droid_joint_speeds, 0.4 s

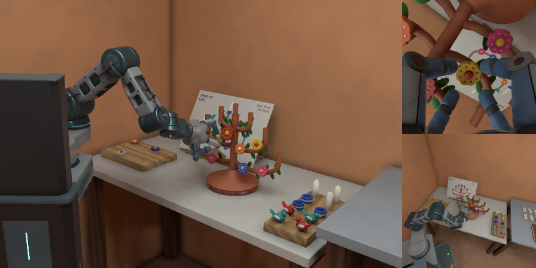R joints 10 107 45 109 -62 0 -141, 300 -525 189, 69 -59 -42, 70 70 16, 50, tips 0 -34 157, 34 0 157, 0 34 157, -34 0 157. Torso joints 575. Base. Camera -1284 -445 712, 95 -2 -30, -2 -100 2

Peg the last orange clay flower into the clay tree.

[-0.40, 0.28, -0.55, 0.64, 0.30, -0.01, 0.14, 0.67, 0.000, -0.001, 0.003, 0.000, 0.000, 0.000, 0.000, 0.000, 0.000, 0.000, 0.000, 0.000, 0.000, 0.000, 0.000, 0.000]
